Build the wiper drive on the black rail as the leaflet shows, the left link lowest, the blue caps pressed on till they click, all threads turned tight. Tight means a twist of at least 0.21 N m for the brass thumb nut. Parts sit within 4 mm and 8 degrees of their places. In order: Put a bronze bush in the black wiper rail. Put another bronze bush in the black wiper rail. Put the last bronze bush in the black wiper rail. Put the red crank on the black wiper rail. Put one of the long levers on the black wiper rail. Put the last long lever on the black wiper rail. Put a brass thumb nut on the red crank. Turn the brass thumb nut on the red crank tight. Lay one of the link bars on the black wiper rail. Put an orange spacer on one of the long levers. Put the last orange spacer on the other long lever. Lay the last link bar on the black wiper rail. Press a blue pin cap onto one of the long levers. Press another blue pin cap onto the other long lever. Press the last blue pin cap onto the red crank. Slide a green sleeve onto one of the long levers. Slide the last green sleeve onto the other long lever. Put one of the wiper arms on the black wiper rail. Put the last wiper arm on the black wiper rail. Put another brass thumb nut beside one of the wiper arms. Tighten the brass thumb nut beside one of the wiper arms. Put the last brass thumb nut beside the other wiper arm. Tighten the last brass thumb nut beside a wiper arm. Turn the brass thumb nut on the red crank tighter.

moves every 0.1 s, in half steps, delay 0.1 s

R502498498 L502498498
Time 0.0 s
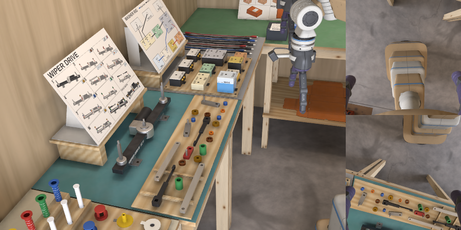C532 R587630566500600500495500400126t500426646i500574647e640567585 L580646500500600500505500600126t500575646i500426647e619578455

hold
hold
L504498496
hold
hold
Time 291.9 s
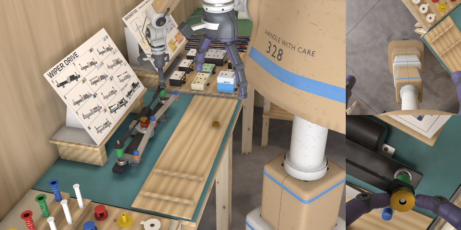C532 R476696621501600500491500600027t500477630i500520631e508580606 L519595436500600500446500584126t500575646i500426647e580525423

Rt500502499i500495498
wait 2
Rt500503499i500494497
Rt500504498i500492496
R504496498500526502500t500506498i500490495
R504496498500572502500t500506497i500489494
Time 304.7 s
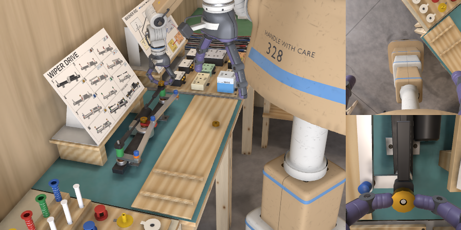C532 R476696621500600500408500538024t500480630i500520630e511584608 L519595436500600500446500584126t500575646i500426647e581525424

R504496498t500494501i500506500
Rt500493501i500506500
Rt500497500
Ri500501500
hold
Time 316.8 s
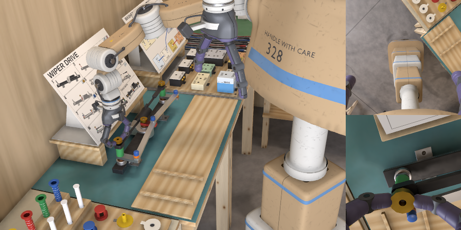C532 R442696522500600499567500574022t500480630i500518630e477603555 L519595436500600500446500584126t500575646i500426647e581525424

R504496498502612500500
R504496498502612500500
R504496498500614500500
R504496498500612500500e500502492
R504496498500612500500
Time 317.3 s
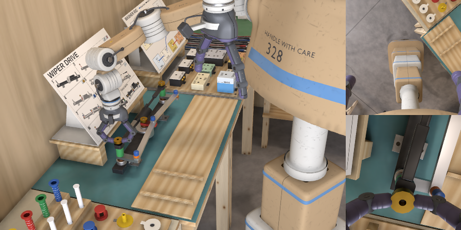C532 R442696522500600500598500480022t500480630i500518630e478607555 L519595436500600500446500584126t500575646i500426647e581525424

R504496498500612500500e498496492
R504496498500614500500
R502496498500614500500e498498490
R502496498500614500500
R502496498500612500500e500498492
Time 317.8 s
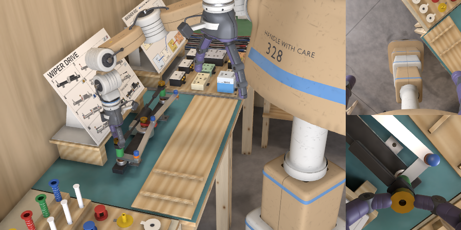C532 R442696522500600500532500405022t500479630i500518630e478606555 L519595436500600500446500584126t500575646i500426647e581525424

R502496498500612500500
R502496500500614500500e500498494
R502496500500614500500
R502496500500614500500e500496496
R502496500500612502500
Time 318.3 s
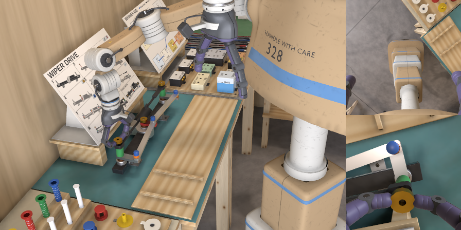C532 R442696522501600500435501424022t500479630i500518630e478607554 L519595436500600500446500584126t500575646i500426647e581525424

R502496500500612502500e500500498
R504496500500614500500
R504496500500614500500e500500496
R504498500500608500500t500507497i500488495
R504496500500568502500t500502499i500496498
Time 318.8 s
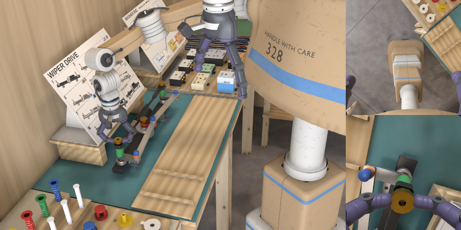C532 R441696522500600500401500517022t500479630i500518630e478607554 L519595436500600500446500584126t500575646i500426647e581525424

R506494498500526502500t500499500i500501500
Rt500497500i500503500
R506496500500500500500t500495500i500504499
R506496500t500494501i500506500
Rt500498500
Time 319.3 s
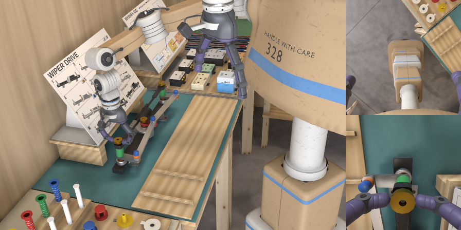C532 R442696522500600500407500537030t500475630i500522630e478607555 L519595436500600500446500584126t500575646i500426647e581525424

hold
Ri500501500
hold
R506496500
hold
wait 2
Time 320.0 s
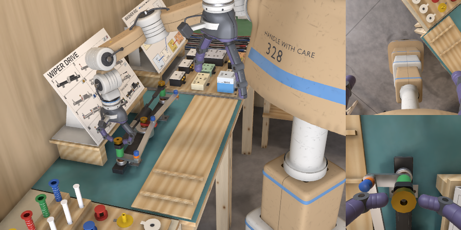C532 R442696522500600500407500537035t500474630i500526630e478608556 L519595436500600500446500584126t500575646i500426647e581525424

R504496500500450500500
R504496500500400500500
R504494500500380500500
R504494500500382500500
R504496500500380500500e492480490
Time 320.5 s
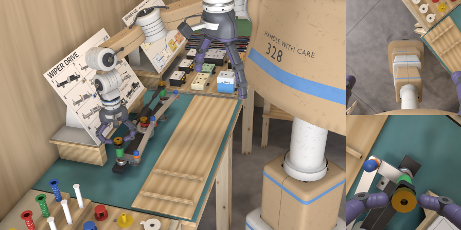C532 R442695522500600500405500470035t500474630i500526630e478606555 L519595436500600500446500584126t500575646i500426647e581525424

R504496498500380500500
R504496498500380500500
R504496500500380500500
R504496500500382500500
R504496500500382500500
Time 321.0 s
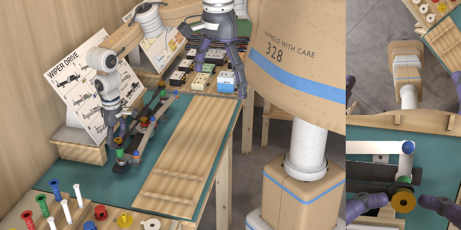C532 R442696522500600500484500401035t500474630i500526630e477601555 L519595436500600500446500584126t500575646i500426647e581525424

R504496500500380502500
R504496500500382502500
R504496500500382500500e495482488
R504494498500382500500
R504494498500382500500
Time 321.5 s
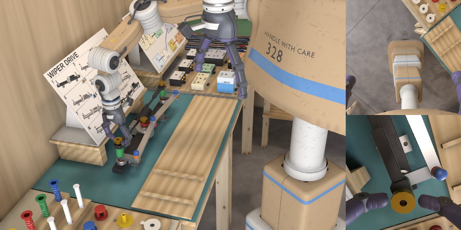C532 R442696522500600500581500441035t500474630i500526630e476597554 L519595436500600500446500584126t500575646i500426647e581525424

R504496498500380500500
R504496500500380500500
R504496500500382502500e495478484
R504496500500382502500
R504496500500382500500e499494488
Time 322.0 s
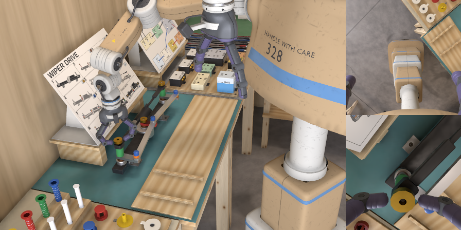C532 R442695522500600500589500545035t500474630i500526630e475592552 L519595436500600500446500584126t500575646i500426647e581525424

R504496498500380500500e500504494
R504496500500380500500e500506496
R502496500500380502500e498506496
R504496500500380500500
R504496500500380500500e500502494
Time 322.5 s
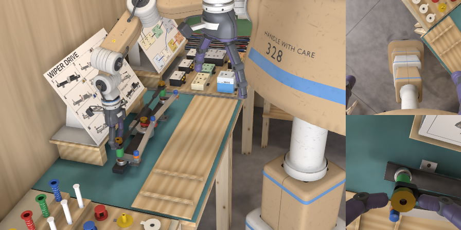C532 R442696522500600500500500600035t500474630i500526630e475591551 L519595436500600500446500584126t500575646i500426647e581525424

R504496498500390500500t500505500i500495500
R504498500500430500500
R504496500500474500500i500495500
Rt500502500i500501500
Rt500499499i500497498
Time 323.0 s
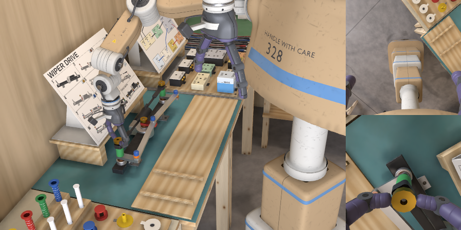C532 R442695522500600500440500580028t500478630i500522630e474590550 L519595436500600500446500584126t500575646i500426647e581525424

Rt500503498i500491496
Rt500507496i500485493
Rt500508496
Rt500509496i500486494
Ri500486494
hold
Rt500509496
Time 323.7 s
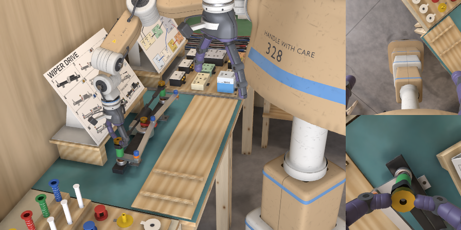C532 R442696522500600500440500580024t500479629i500519630e474590550 L519595436500600500446500584126t500575646i500426647e581525424

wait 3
R502494498
hold
hold
R502494498500548502500
R504496498500598502500
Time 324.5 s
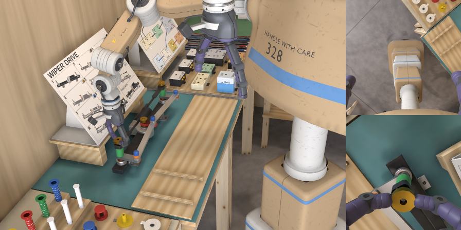C532 R442696522500600500440500580024t500479629i500520630e474590550 L519595436500600500446500584126t500575646i500426647e581525424

R506496498500618500500
R506496498500618500500
R504496498500618500500
R506496498500622500500
R506496498500622500500
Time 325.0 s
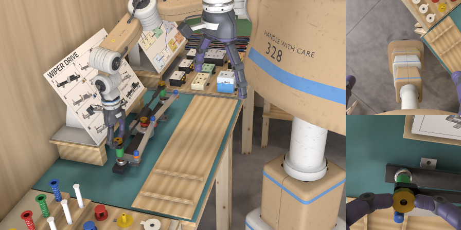C532 R442696522500600500535500594023t500480629i500520630e475595553 L519595436500600500446500584126t500575646i500426647e581525424

R504496498500620500500
R504496498500618500500
R504496498500620500500
R504496498500620500500t500507497i500485493
R504496498500620500500
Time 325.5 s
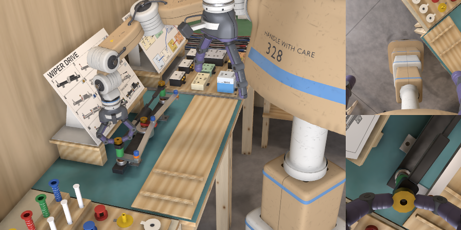C532 R442696522500600500599500511023t500480629i500520630e476600554 L519595436500600500446500584126t500575646i500426647e581525424

R504496498500620500500
R504496498500618500500
R504496498500620500500
R504496498500622500500
R504496498500622500500
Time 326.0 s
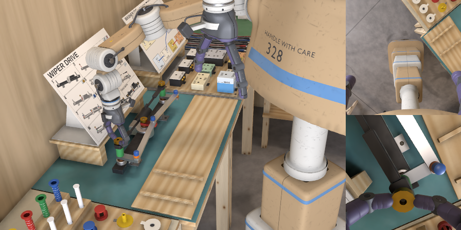C532 R442696522500600500556500417023t500480629i500519630e477604555 L519595436500600500446500584126t500575646i500426647e581525424

R504496500500618500500e500508492
R504496500500618500500e498500492
R504496500500620500500
R506496500500620500500e498500494
R506496500500618500500
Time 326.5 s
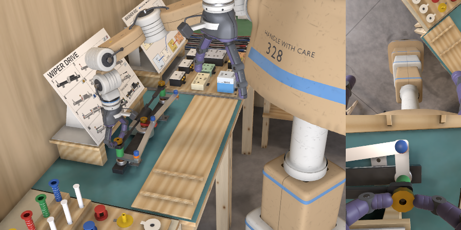C532 R442696522500600500450500414023t500480629i500519630e478607555 L519595436500600500446500584126t500575646i500426647e581525424

R504496500500622500500e498500492
R506496498500620500500e498498492
R506496498500620500500
R506496500500612502500t500506497i500489495
R506496498500570502500t500502499i500496498
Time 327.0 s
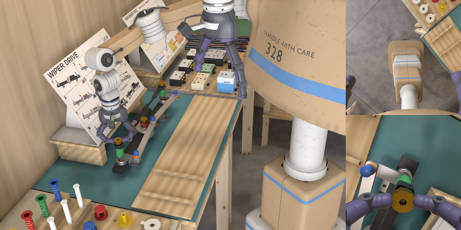C532 R442696522501600500400501506023t500480629i500519630e478607555 L519595436500600500446500584126t500575646i500426647e581525424

R506496498500528500500t500499500i500501500
Rt500497500i500503500
Rt500494501i500504500
Rt500495500i500505499
Rt500497500i500504500
